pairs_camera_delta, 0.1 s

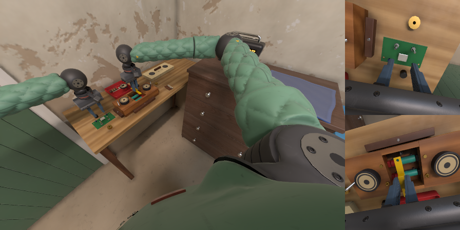R -238 -169 736, 0 65 76, -64 58 -51, 11. L -414 -13 642, 0 65 76, -64 58 -50, 36. Base. Head -28 49. Camera 544, 1 -65 -76

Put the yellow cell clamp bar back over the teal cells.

R: position x=-1 y=+12 z=+0 rotation rx=-0.3 ry=+0.0 rz=+0.0 grip=-11 | L: position x=+0 y=+0 z=+0 | base forward=+0 left=+0 turn_left=+0.0
